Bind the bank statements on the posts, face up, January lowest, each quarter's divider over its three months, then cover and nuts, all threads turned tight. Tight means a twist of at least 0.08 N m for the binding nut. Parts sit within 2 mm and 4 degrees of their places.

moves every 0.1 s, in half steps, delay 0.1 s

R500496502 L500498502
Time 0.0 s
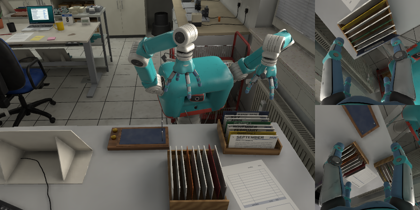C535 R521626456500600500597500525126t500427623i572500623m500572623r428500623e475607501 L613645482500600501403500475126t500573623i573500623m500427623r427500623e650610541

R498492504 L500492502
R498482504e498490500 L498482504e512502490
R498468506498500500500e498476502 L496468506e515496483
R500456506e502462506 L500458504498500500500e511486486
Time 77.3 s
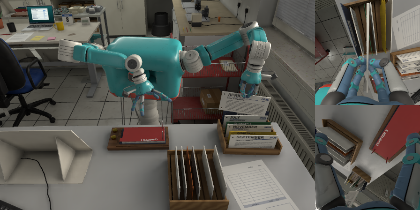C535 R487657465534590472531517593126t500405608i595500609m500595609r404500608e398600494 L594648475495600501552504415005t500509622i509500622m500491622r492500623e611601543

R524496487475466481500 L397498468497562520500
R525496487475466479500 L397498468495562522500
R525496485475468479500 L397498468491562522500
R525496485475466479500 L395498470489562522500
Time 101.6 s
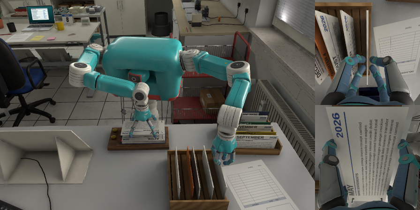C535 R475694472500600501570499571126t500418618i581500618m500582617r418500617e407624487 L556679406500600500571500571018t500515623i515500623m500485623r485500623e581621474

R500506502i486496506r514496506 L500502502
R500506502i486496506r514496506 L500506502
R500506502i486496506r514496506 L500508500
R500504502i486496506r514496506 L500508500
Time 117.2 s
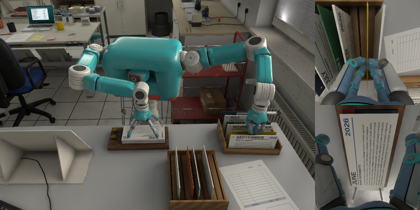C535 R476691471501600496570502572126t500406608i595500609m500594610r405500609e406627487 L602683453500600500567500426003t500508623i508500623m500492622r493500623e613612523

R514404497490486492500r500500499 L500436502
R520400495486480489500r499500499 L500410502
R524404493481476485500 L498396502
R526418491479472485500 L496396502
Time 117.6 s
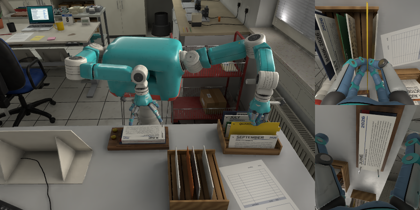C535 R479671469509599487561505579126t500406608i595500609m500595609r406500609e404616488 L602668453500600499567500426002t500507623i508500622m500492622r493500623e613609525

R528434489479470485500 L492404502502506502500
R527458487479470483500 L474426501502516504500
R527478487479472483500 L454452500502528508500
R525490487479472483500 L428474499500544512500
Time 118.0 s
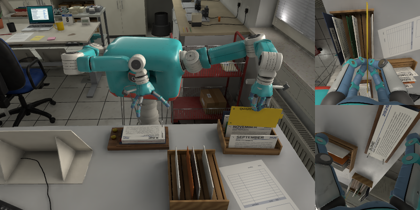C535 R486659466525594475542512590126t500406608i595500609m500595609r406500609e402611490 L598650453498600500561502421002t500507623i508500622m500492622r493500623e612609524

R528496489479470483500 L412490498501556516500
R528500489479470483500 L402496498499560518500
R527500487479472483500 L398498498497562520500e493508466
R525498487479472483500 L396498498493562522500
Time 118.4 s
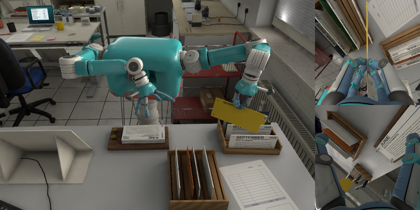C535 R492658463543585468524523594126t500406608i595500609m500595609r406500609e398615489 L578648453486599504522507403002t500507623i508500622m500492622r493500623e612611518

R526498489479472483500 L396496498491562522500
R527500487479472483500 L398500498491562522500
R527500487477470483500 L398498498489562522500
R525500487477470483500 L398498498485560523500
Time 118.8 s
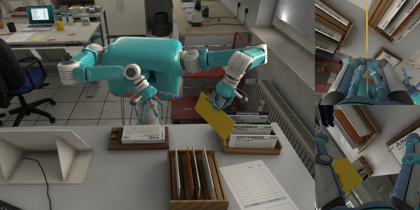C535 R499658460560573467507537593126t500406608i595500609m500595609r406500609e396622488 L554648453472596508474500403002t500507623i508500622m500492622r493500623e609614508

R525498487479472483500 L398498498483558523500
R527498487479472483500e496530498 L396498498481558525500
R527500487479472483500e500530498 L400496498479556525500
R524500489481474485500e502530498 L414496499481548521500e472518455
